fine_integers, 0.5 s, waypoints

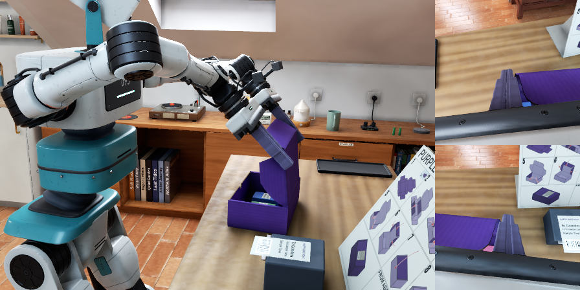R 566 -33 1029, 70 4 -72, -6 -99 -12, 0. L 580 201 1030, 69 -12 -72, -6 -99 12, 0. Base. Camera 635 -1014 1350, -22 93 -28, 97 24 2
56633,-3334,102935,-28298,1583,-11450,0,57982,20139,103037,27966,-145,11199,0,0,0,0

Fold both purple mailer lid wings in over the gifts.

51152,-2375,100357,-28237,1546,-11441,39,52440,19802,100379,27946,-192,11166,484,13,-6,-2
